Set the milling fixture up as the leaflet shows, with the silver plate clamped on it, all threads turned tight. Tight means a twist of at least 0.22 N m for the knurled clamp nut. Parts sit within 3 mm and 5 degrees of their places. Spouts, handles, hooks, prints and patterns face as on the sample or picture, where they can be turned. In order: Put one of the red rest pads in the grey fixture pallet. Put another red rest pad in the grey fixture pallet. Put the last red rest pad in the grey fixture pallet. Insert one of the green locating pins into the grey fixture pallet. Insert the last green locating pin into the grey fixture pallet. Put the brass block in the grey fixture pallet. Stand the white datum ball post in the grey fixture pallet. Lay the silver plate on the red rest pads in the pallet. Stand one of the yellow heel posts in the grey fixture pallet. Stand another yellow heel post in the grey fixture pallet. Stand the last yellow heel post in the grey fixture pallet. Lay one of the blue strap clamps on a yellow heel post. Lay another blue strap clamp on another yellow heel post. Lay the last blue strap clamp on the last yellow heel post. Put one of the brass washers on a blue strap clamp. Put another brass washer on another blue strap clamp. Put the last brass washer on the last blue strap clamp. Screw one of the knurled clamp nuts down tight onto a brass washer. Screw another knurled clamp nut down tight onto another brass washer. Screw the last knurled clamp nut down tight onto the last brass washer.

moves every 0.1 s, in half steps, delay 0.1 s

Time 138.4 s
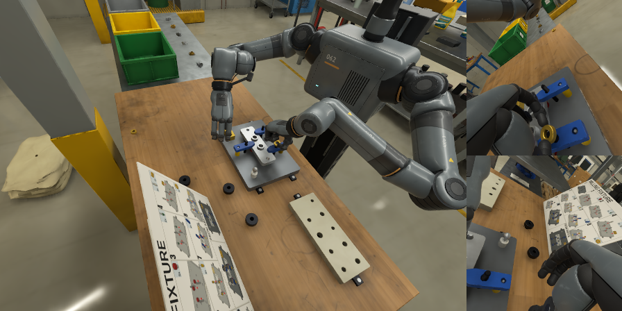C550 R503623380500600500500500400040t517519623i526575625m506575624r485575621e512606487 L550635379500600500563500423009t516472608i525439609m506455564r486457557e639605318

L500512500
L500512500t502493497
L500514500
L500512500
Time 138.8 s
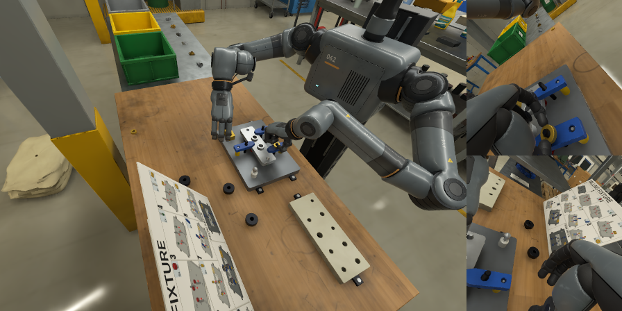C550 R503623381500600500500500400040t517519623i526575625m506575624r485575621e512606487 L550638379500600499563500423009t516472608i525439609m506455564r486457557e640606318

L500510500
L500510500
L500500500
hold
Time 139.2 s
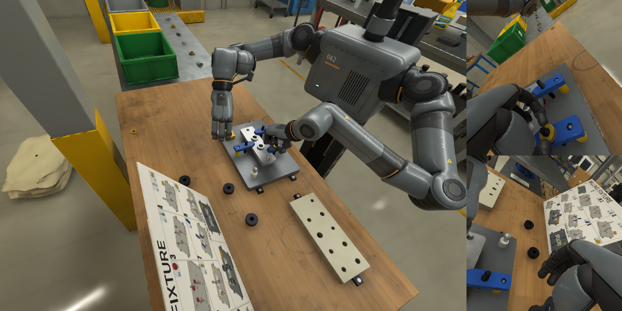C550 R503623381500600500500500400040t517519623i526575625m506575624r485575621e512606487 L550639379500600499563500423008t517472607i525438609m506455564r486457557e640607319

hold
hold
hold
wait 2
Rt500495501i501506501m500494497r500498500
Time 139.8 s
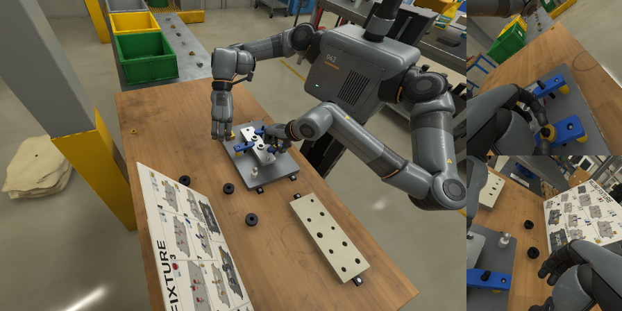C550 R503623380500600500500500400040t517519623i526575625m506575624r485575621e512606487 L549639379500600500563500423008t517472608i525438609m506455564r486457557e640607318

Rt500485502i502516502m500482486r501484492
Rt500475500i502522500m500472467r502468473
Rt500475498i502521499m500476461r502469455
Rt500482497i501515497m500488467r501482455
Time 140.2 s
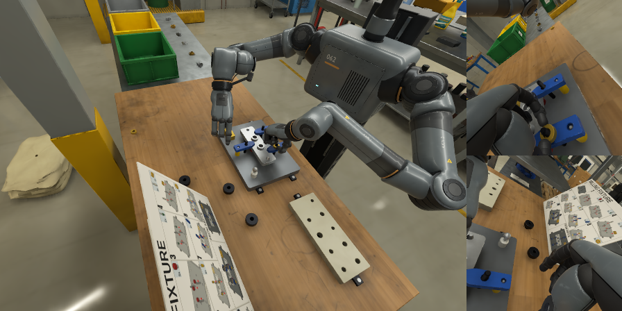C550 R503623380500600500500500400055t517500625i528594626m506551601r487550604e512606487 L550639379500600500563500423008t517472608i525438609m506455564r486457557e640607318

Rm500497485r500496474
Rm500498494
Rm500500496r500500497
Rm500500497
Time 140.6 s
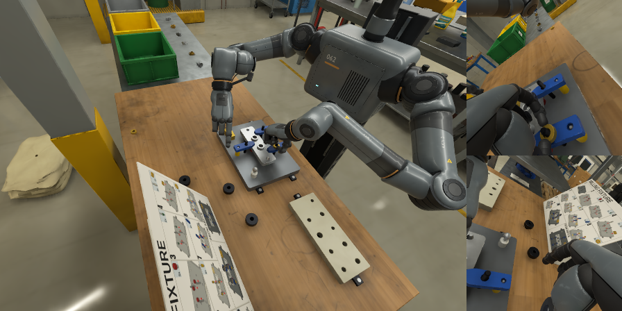C550 R503623380500600500500500400070t517487622i529605624m506543578r487540569e512606487 L550639379500600500563500423008t517472608i525438609m506455564r486457557e640607318

hold
hold
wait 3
R483490504500508500500t500508502i499494501 L500498500t502495498i499505498
R462484511500516500500t500514502i499488501 L500496500t501498499i500502499
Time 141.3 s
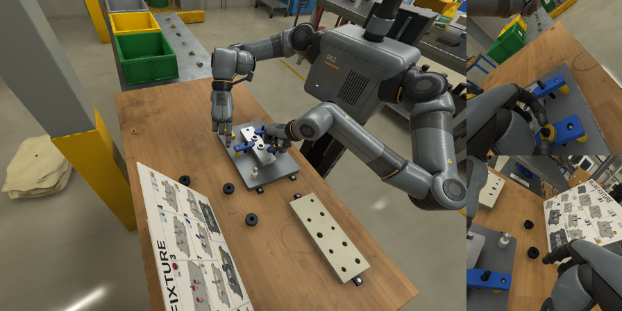C550 R502623381500600500499500400071t517487622i529605624m506544575r487540567e512606487 L550639379500600500563500423008t517472608i525438609m506455564r486457557e640607318

R439488519500526500500t500517498i498485499 Lt500501500i500499500
R423496523500532500500t500513495i499488495 L500496502
R413504525500536500500t500510489i499488488 L500480502t499503500i500498500
R412510526500538500500t500511486i499488486 L497462497t500501500i500497500m500500502r500501501
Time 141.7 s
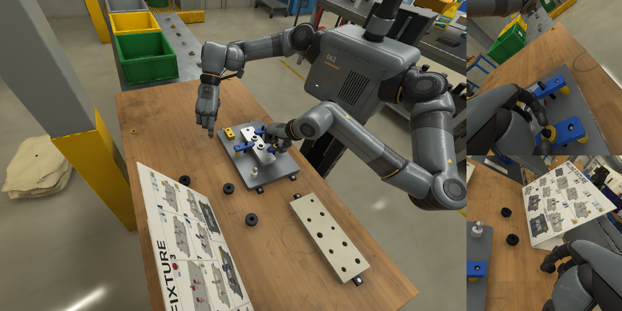C550 R488621385500600500479500402043t517506620i527587622m506544575r487540567e512604489 L550637380500600500563500423010t517473608i525437609m506455564r486457557e640607318

R412514526500538500500t500511489i499489489 L489458480500490500500t500506501i501493500m500501505r500501505
R412518526500538502500t500511494i499491495 L476460461500478500500t500509501i501490500m500502507
R411520524500538502500t500501500i500499499m500500499r500500499 L468464444502468500500t500507501m500501507r500501505
R413520523500536502500t501502500i500498500r500501500 L462468435502464500500t500504499m500500506r500501505
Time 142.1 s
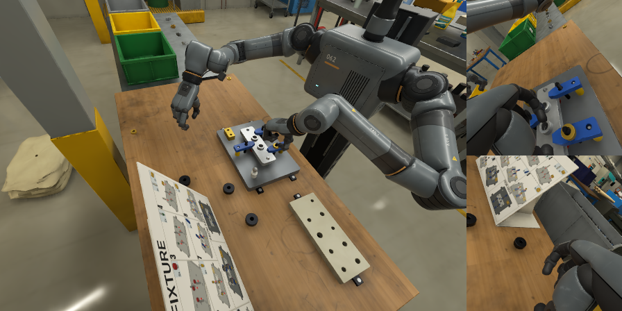C550 R469624390500600500452501413023t517519608i526573609m506544575r487540567e512603491 L546629374500600500572500430020t517480609i526429609m506457569r487459561e639603317

R413520525500536502500t501502499i500497499r500500499 L459476434500464500500m500499504
R412522526500538502500t501507498i500492498m500500498r500500498 L459478434500462500500r500500503
R411524524500538502500t500501499i500499500m500500501r500499500 L459482434500462500500
R415526523500536502500t500503499i500497499m500500499r500500499 L461484433499464502500m500500501r500500501
